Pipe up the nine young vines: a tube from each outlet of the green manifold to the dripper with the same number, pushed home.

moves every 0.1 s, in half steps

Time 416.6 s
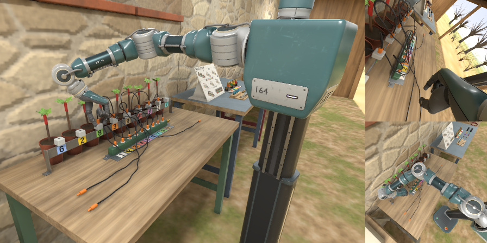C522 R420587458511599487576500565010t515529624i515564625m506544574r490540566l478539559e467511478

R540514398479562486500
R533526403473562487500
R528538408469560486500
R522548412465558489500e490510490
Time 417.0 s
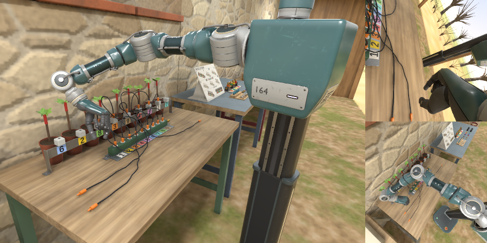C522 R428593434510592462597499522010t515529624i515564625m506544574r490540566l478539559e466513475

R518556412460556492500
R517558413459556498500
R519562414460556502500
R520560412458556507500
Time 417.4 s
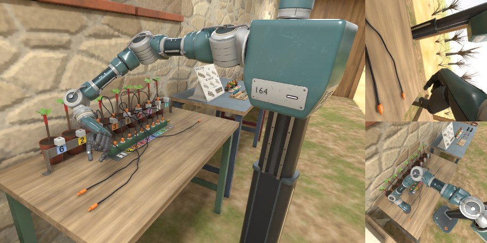C522 R430604415492577437599498484010t515529624i515564625m506544574r490540566l478539559e466515475

R520556418461554510500
R518550429468548511500
R515540446476538511500
R511530463483528508500
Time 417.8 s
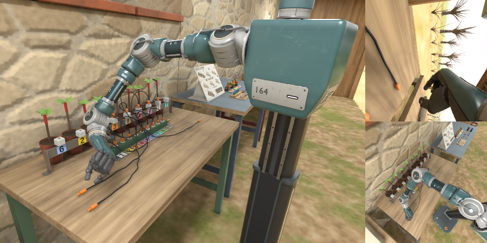C522 R432613400466562429590497456010t515529624i515564625m506544574r490540566l478539559e466518476

R508518478491516506500
hold
R504502499500502502500
hold
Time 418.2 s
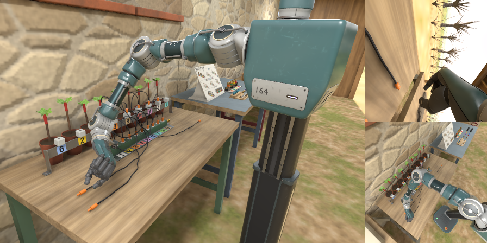C522 R432615399462559429587498451010t515529624i515564625m506544574r490540566l478539559e466520475

hold
R502516500
R502536500
R502562500
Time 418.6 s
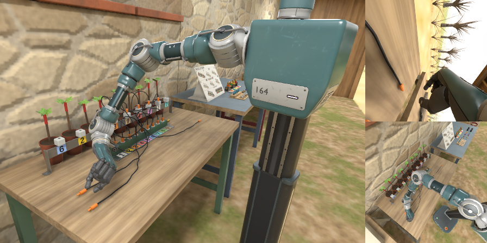C522 R432620399462559429587498451010t515529624i515564625m506544574r490540566l478539559e465522474

R502578500500498500500
R502578500
R502562500
R502540502
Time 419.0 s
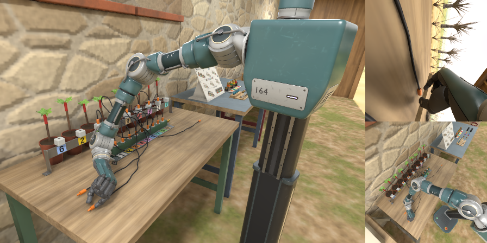C522 R432633398463559428588497452010t515529624i515564625m506544574r490540566l478539559e464534466

R504522501
R502508502
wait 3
R504500499
R504504499
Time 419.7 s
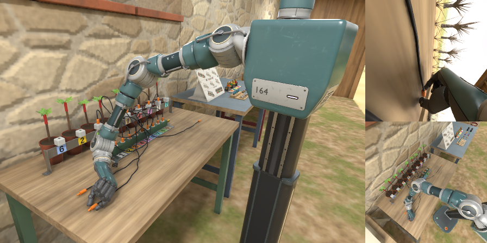C522 R432637399463559429588498452010t514529624i515564625m506544574r490540566l478539559e464536464

R504506499
R502498500t502501500
Rt502505499i501496499m500500499r500500499l501500499
Rt502509498i501492498m500500497r500500497l501500497
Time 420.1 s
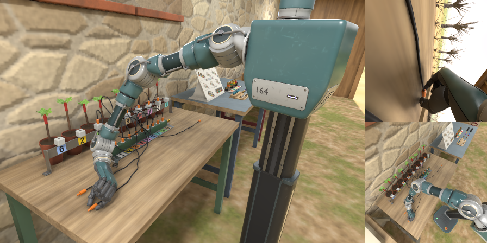C522 R432637399463559429588498452010t514529624i515564625m506544574r490540566l478539559e464536464

Rt502511497i501490497
Rm500500497r500500497
Rm500500497r500500497l501500498
Rt501502500i500499500m500500497l501501498
R504500499t500496501i499504501m500500497r500500497l500500498
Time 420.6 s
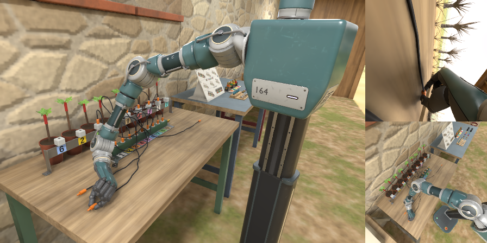C522 R432637399463559429588498452001t515535623i516559624m507544569r491540561l480539555e464536464

R504504499r499501499l499501499
Rm500500501r499501501l500500501
Rt501497501m500500503r500501503l500500502
R502504500500500500500r500500503l500499503
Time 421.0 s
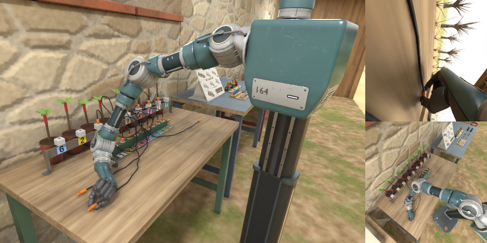C522 R432637399463559429588497452004t514532623i516560624m507544569r490541561l479540556e464537464

Rm500500503
Rr500500502
Rt502501500i500501501
R502502500t502506499i501496500r500501500
Rt503512497i502490498m500500497r500500497l501501498
